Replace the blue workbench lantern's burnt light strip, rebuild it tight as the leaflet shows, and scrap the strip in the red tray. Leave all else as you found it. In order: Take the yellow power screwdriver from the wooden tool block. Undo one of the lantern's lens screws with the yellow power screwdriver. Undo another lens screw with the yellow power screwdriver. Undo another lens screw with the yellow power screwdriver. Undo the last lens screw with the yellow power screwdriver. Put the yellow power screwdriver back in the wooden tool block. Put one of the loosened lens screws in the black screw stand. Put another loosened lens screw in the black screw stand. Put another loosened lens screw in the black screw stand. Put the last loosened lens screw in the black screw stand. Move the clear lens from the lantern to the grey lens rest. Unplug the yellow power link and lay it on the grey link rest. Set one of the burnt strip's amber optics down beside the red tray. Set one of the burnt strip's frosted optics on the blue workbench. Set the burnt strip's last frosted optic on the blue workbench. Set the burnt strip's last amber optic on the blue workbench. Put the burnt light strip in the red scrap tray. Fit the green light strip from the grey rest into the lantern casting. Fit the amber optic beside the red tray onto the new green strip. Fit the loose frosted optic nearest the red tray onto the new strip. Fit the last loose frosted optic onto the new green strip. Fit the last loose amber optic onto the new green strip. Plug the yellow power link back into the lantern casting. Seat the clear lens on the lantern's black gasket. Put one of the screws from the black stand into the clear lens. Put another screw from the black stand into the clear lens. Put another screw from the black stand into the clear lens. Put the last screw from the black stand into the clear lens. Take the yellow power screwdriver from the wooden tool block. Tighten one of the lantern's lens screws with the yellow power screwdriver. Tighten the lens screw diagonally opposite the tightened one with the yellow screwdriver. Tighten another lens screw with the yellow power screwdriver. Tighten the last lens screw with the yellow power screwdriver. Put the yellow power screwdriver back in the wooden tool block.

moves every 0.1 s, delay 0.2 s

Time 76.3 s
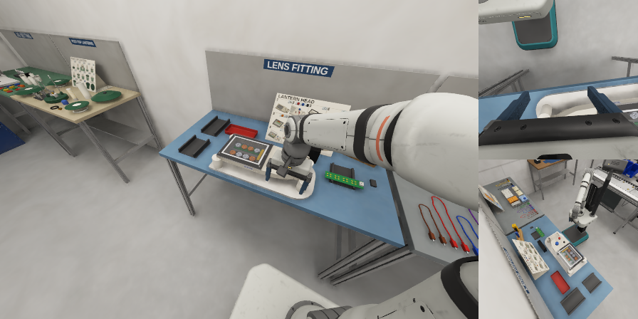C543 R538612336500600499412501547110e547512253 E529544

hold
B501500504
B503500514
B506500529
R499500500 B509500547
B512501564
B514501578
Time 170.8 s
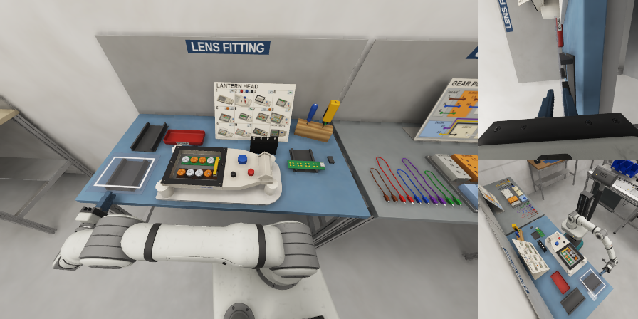C550 R363648329505500600500600500015e433588270 E492551

R500488500
hold
hold
R506491502497500500540
R515482505494500500540
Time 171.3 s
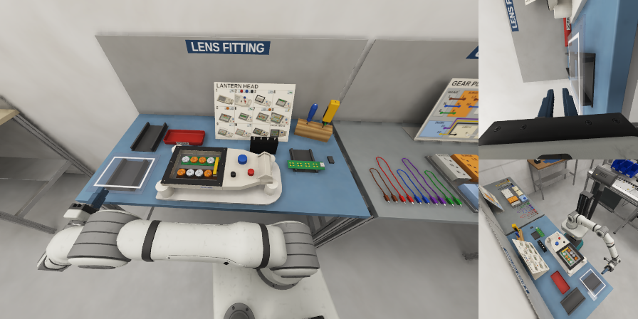C550 R363640328505500600500600500015e434583270 E492551

R527471508490500501540
R536467511486500501540
R543466513482500501540
R548470514480501501540
R551476515479501501540
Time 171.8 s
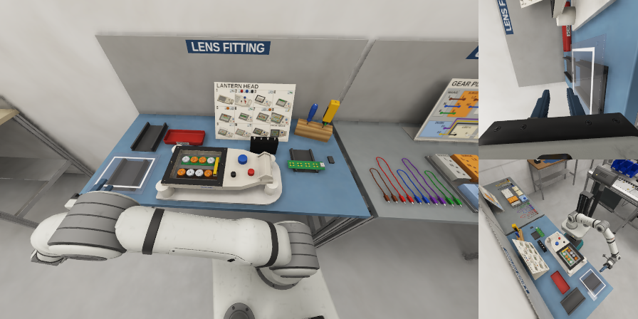C550 R375628332505517599500599483040e447555273 E492551

R554482516478501501540
R557489516477500501540
R557495515476500501532
R557501514476501501500
R558505514476501501500
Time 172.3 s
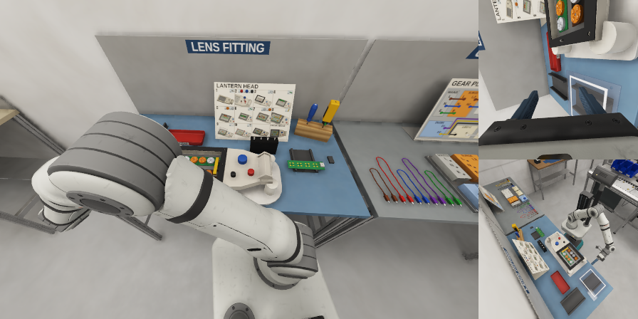C550 R403618340504553585498585447085e476526280 E492551

R558508514476500501500
R558508514476500501500
R557508514476501501500
R557507514476501501500
R558507513476500501500
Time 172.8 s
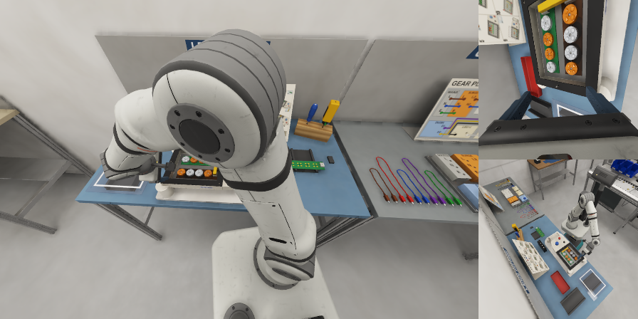C550 R434622348503584554496554416104e502515285 E492551

R558507513476500501500
R556506512476500501500
R552507511478499501500
R538511508484499500500
R523515505491500500500
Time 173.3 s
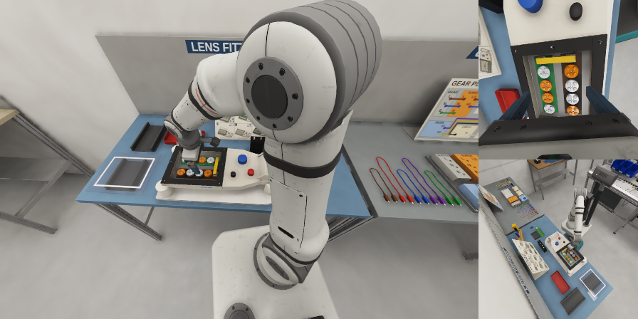C550 R464625355501599513495513401104e515513291 E492551

R509511502496500499500
hold
hold
hold
R500507499
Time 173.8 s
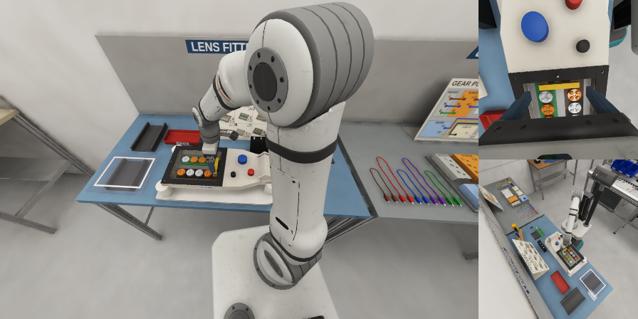C550 R473630357500600500495500400104e514514295 E492551

R500514499
R499517499
R499515500
R500513500
R500512500
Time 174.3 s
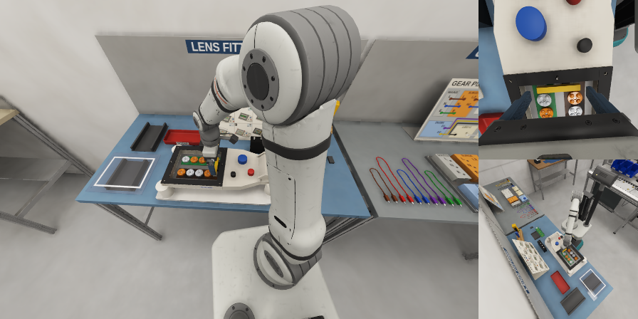C550 R473635356501600500495500400104e512515298 E492551

R500507500
hold
hold
hold
R500500500500501500492
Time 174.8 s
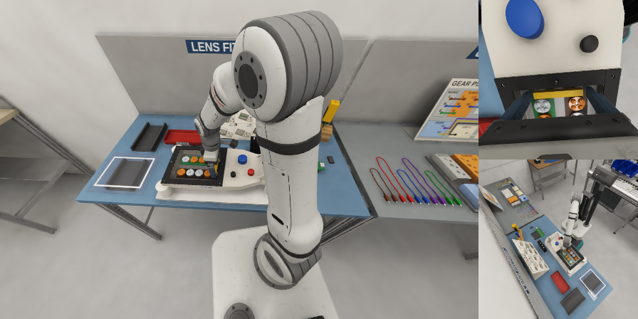C550 R473639356501600500495501400104e511516300 E492551

hold
R500500500500500500492
R500500500500500500492
hold
R500500500500500500492
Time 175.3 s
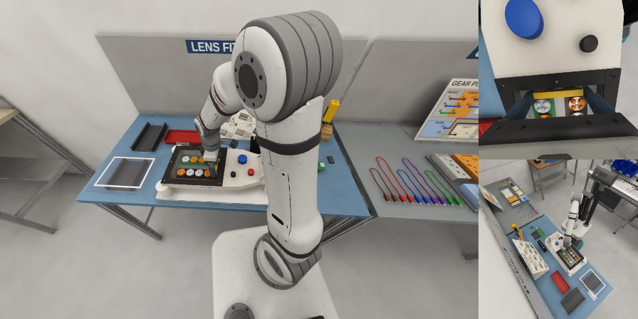C550 R473639356501600500494501400091e511516300 E492551

hold
R500500500500500500492
R500499500
R500494500
R500487500
R501480499
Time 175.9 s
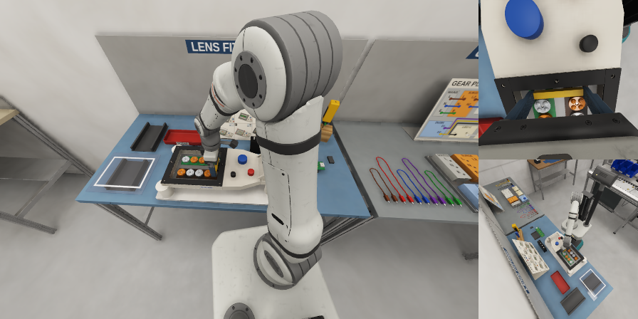C550 R473638356501600500494500400091e511516299 E492551

R503473500
R516466502
R531460505
R544459508
R550463509
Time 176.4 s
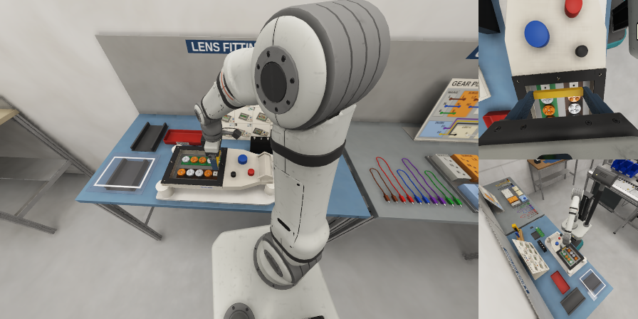C550 R480623357500600501494501400091e519512290 E492551

R555472510
R558480510
R561492511
R562503511
R562513512
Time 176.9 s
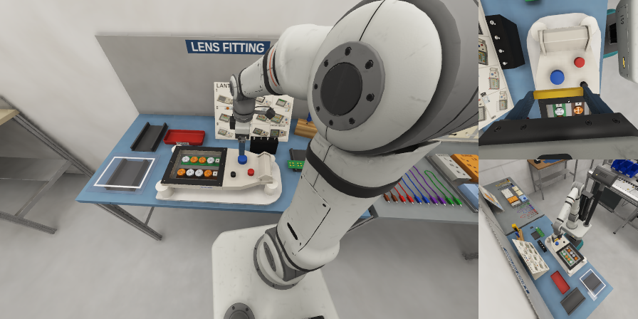C550 R508610363500600500494500400091e529510281 E492551

R561518512
R560521511
R560521511
R561521511
R561521512
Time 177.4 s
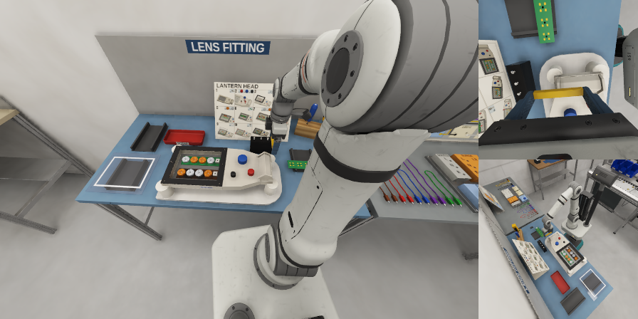C550 R540618368499600500494500400091e533511288 E492551

R561521511
R560521511
R560521511
R561521512
R561521512
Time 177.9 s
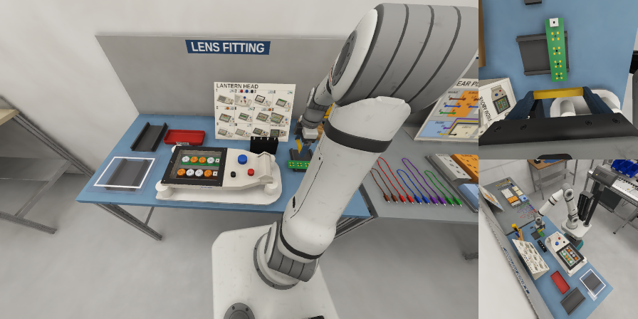C550 R571629374499600500494500400091e544516303 E492551

R561521511
R560521511500499499500
R560522511
R559523511
R554524510
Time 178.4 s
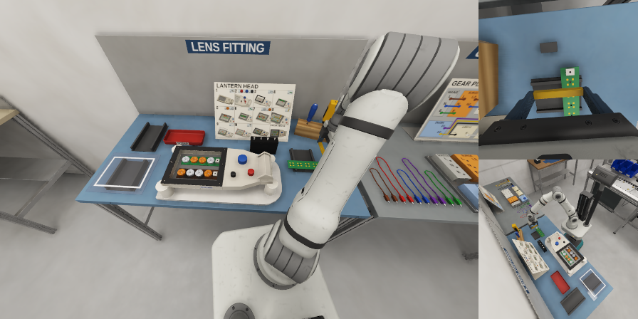C550 R603639380499600500495500400091e561526317 E492551

R537526506
R518526503
R506517501
R501507501
hold
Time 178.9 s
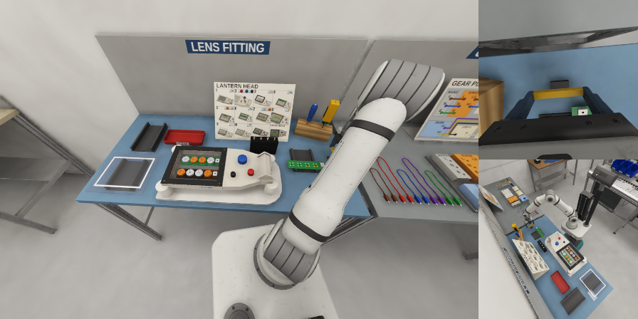C550 R619651383500600500495500400091e573536324 E492551

hold
R497507498
R495514496
R496515497
R499512500
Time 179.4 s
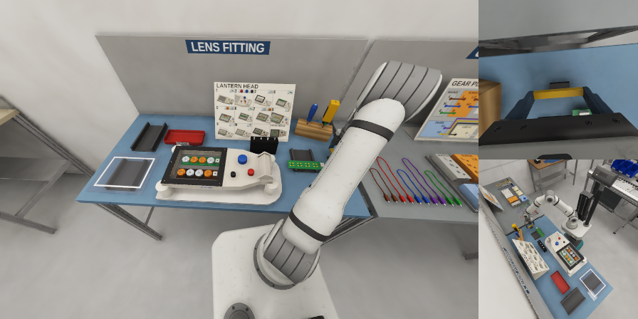C550 R618654382500600500495500400091e573537325 E492551

R500507500
hold
hold
R500499499500500499514
R500500500500500499513
hold
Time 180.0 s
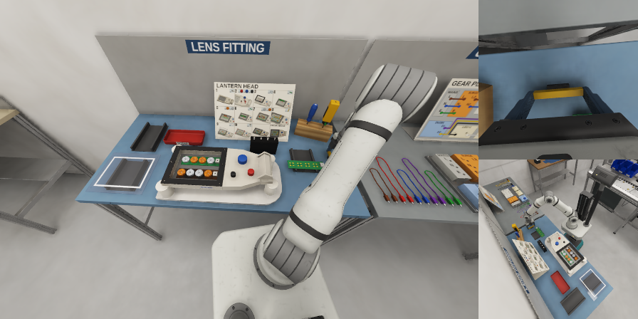C550 R618658382500600500495500400091e574538326 E492551

R500500500
R500498500
R500489499
R500480500
R500475500
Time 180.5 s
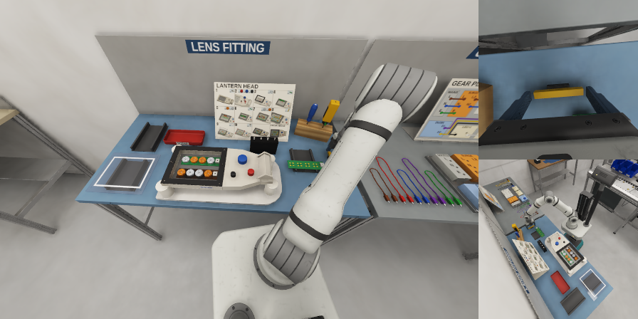C550 R618657382501600500495500400104e573537325 E492551

R499477500
R500485500
hold
hold
hold
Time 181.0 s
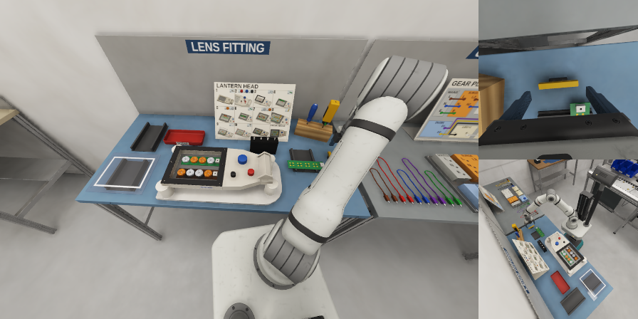C550 R618647382501600500495500400104e571533322 E492551

R489496498500501501492
R476491495500502501500
R461485493500503500500
R450482491500504500500
R445480490500505500492
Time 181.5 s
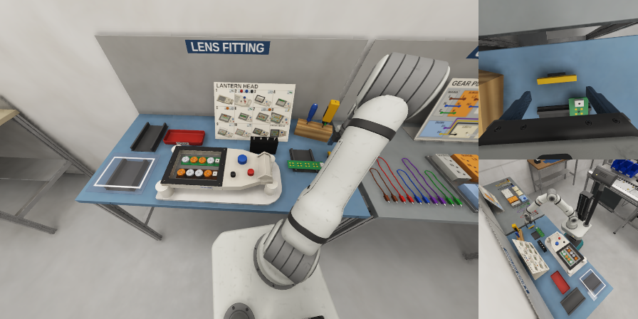C550 R611645380500600500493500400098e565529319 E492551

R443478490500505500500
R442478490500505501492
R442479489500505501500
R442479489499505501492
R442479489499504501500
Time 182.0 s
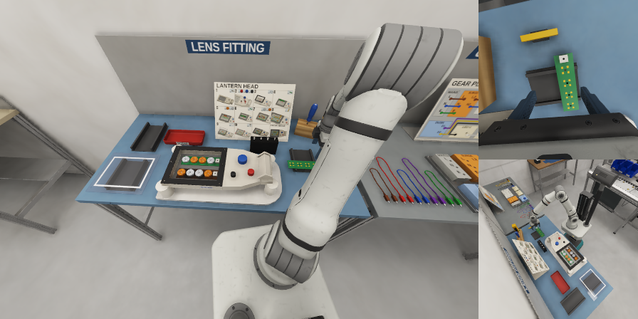C550 R582634376501600501484501401080e547518306 E492551

R442479490500504501492
R442480489500505501500
R441482489500505501492
R440485490500505501500
R439488490499505501492
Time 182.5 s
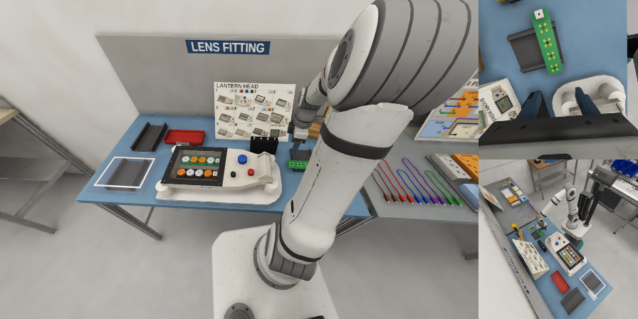C550 R552623370501600501476501403059e535512292 E492551

R439490489499505501500
R439493489500505501496
R438496489500505501500
R438500489500505501500
R438503490499505501500
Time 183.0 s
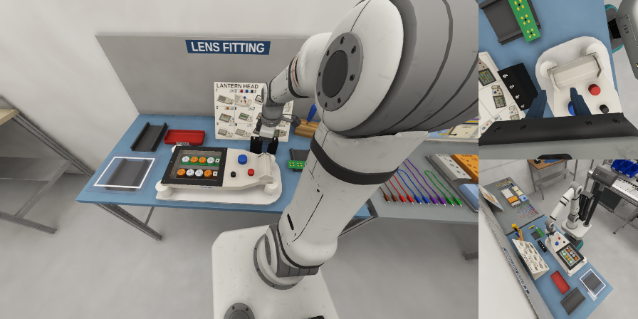C550 R520618364501600501467501406044e529510284 E492551

R438505490499505501500
R438507490500505501500
R439509490500505501500
R439511489500505502500
R438511490500505502500
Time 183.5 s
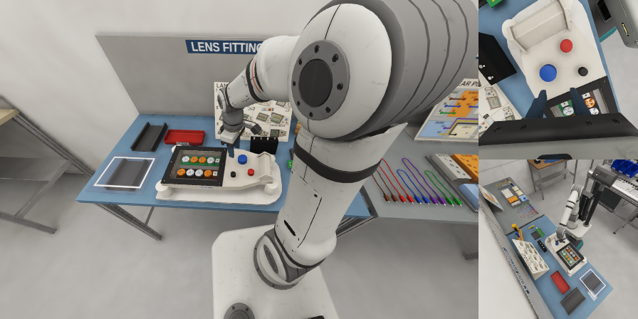C550 R488620358502600501458501409044e521512288 E492551

R438511490499505501500
R438510490499505501500
R439511490500505501500
R440512490500505501500
R444514491500504501500
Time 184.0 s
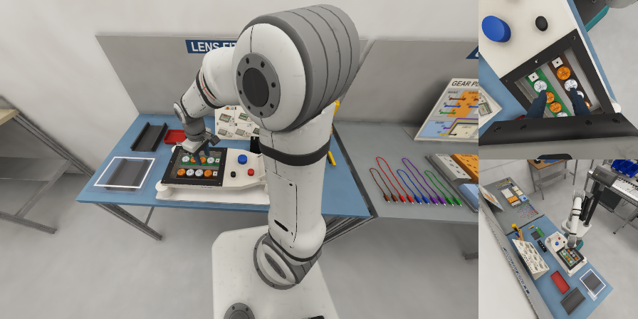C550 R456626353501600500450500413044e507516296 E492551

R461518494500503501500
R480521497
R493515499
hold
hold
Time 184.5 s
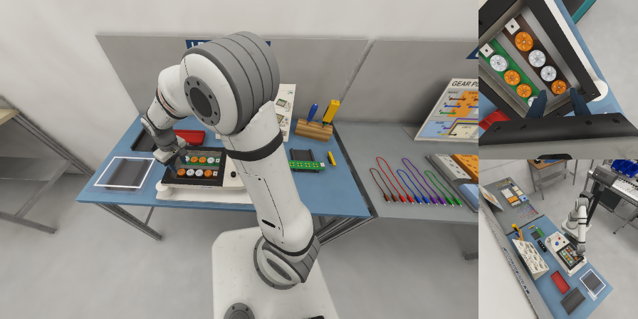C550 R436634349501600500445501416044e494521301 E492551

hold
R500508501
R500515502
R500517502
R500514501
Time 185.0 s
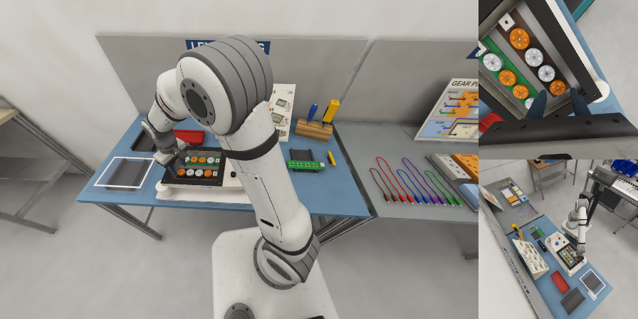C550 R436637349500600500445500416044e493522302 E492551

R501508500
hold
hold
hold
R500500500500500500493
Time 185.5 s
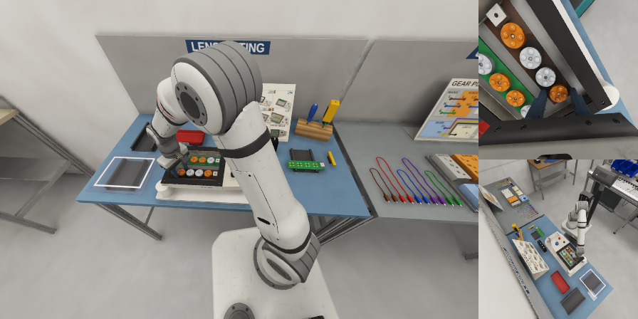C550 R436642350500600500445500416044e491524303 E492551

hold
hold
R500500500500500500493
R500499500500500500493
R500499501500500500493
hold
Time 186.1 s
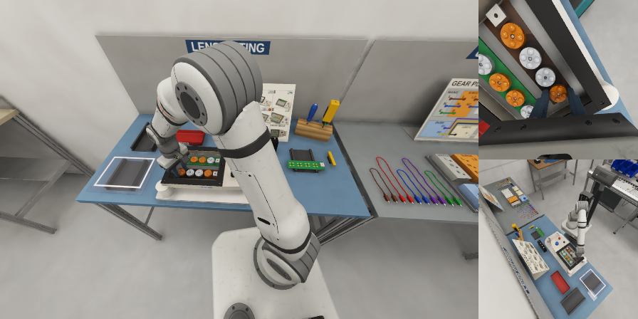C550 R436642350500600500445500416033e491524304 E492551

R500495501
R500489501
R501480500
R501476503500502500500
R503478517500511500500
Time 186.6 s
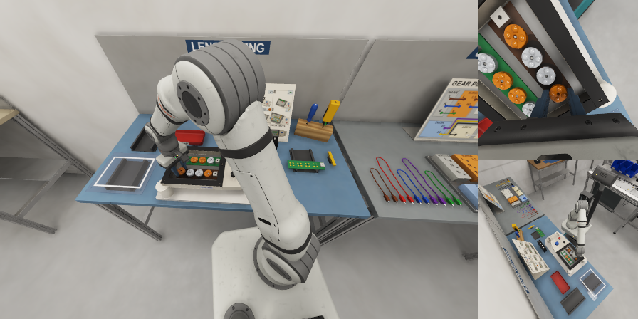C550 R436638350500600500445500416033e493522302 E492551

R505483534500521500500
R506491546499527500500
R507497550500530500500
R508501551500531500500
R508501552500531500500
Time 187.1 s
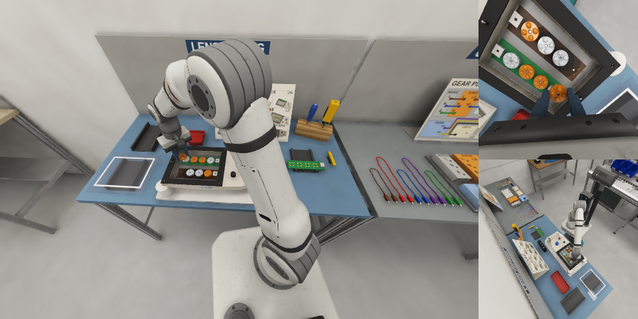C550 R438630367500600499418500442033e494525309 E492551

R508500552500531500500
R507502550501531500500
R506515544501527500500
R505531537501522500500
R503546522501513500500
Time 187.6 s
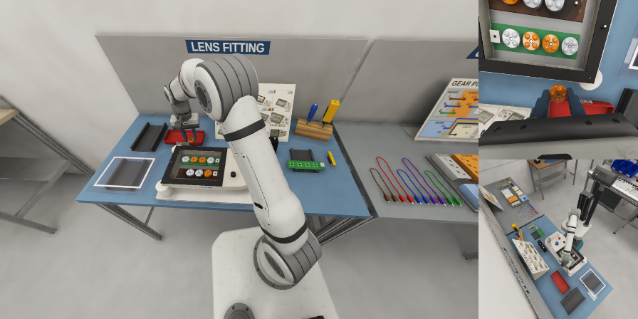C550 R442633394500600499400500494033e492535325 E492551

R501553508
R500548500
R500537499500500500500
R500524499
R500515499
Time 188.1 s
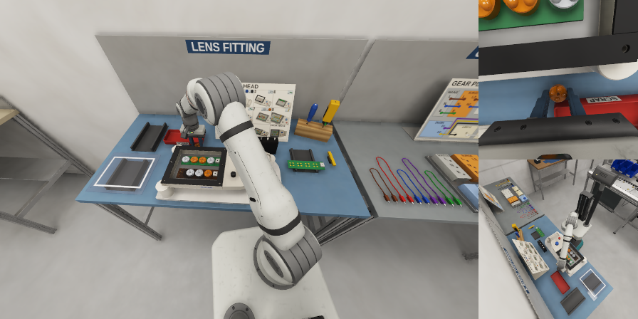C550 R443657399500600500400500506033e487546335 E492551

R500507499
hold
hold
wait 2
R500500500500500500514
R500500500500500500511
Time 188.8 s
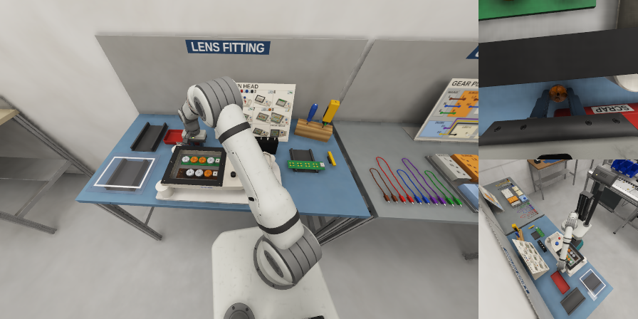C550 R443661399500600500400500506033e486548336 E492551

hold
hold
R500494500
R500484500
R500469500
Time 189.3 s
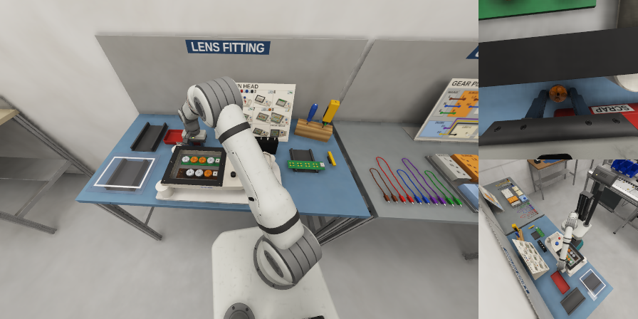C550 R443660399500600500400500506044e486548336 E492551

R500454499
R500445495500497500500
R501443488500493500500
R502456475500486500500
R502477460500476500500
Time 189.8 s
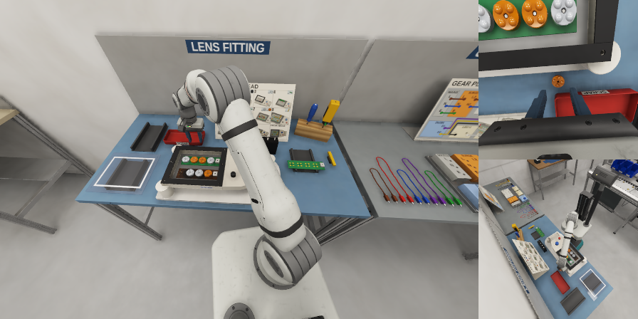C550 R443637397500600500400500501044e491537327 E492551

R502493450500470499500
R502498448500469499500
R503499448499469500500
R503500448499468500500
R503500447500468500500
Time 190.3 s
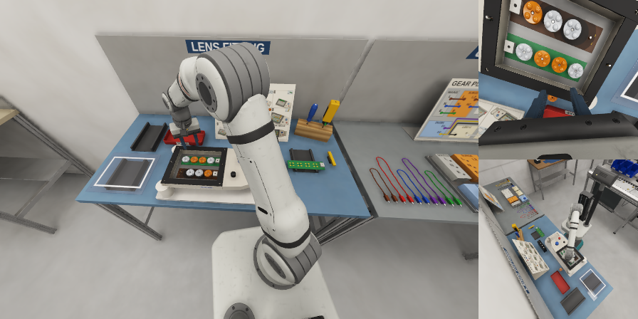C550 R444630373500600500412500452044e497524311 E492551

R503500447500469499500
R502508458499475499500
R501523476499485500500
R500530491499494500500
R500525497
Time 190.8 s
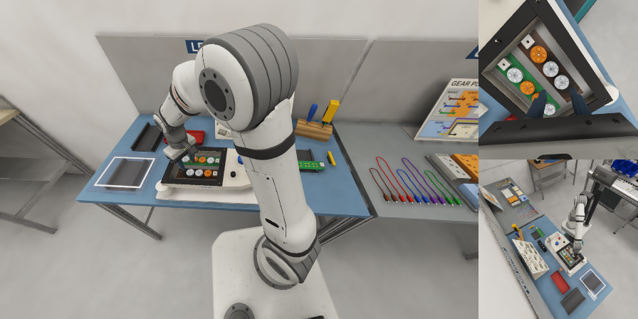C550 R445635350500600500444501417044e500519300 E492551

R500514499500500500500
hold
R500501500
hold
hold
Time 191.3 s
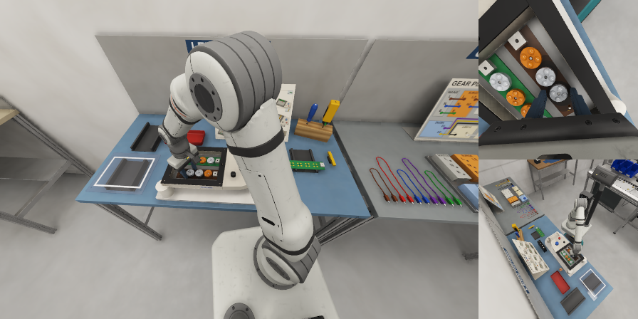C550 R445642349501600500445500416044e497521302 E492551

R500500500500500500493
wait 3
R500499500500500500493
hold
R501499501500500500493
hold
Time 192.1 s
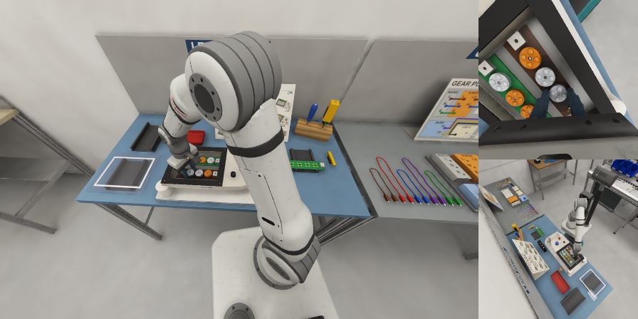C550 R445642349501600500445500416033e497521302 E492551

R500497501
R500493500
R501484500
R501477500
R503476510500506500500
R506480527500516500500
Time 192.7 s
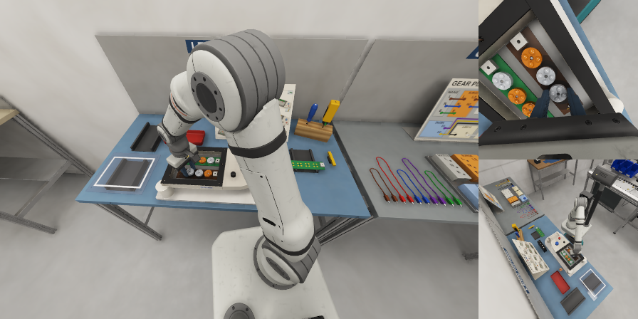C550 R446638349500600500445500416033e499519300 E492551

R510487542500524500500
R512495550500529500500
R513499552500531500500
R513500552500531500500
R513500552501531500500
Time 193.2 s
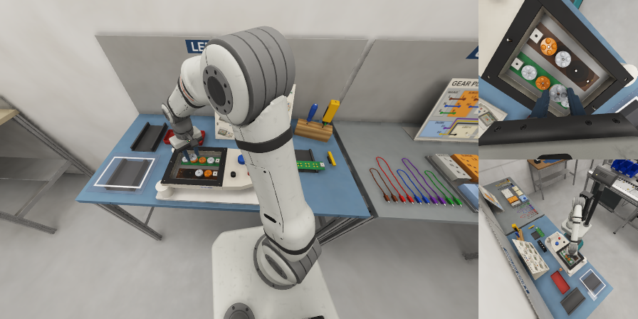C550 R450630367500600500419500442033e500522308 E492551

R514500552501532500500
R513508549501529500500
R511522543500525500500
R507539531500518500500
R503552515
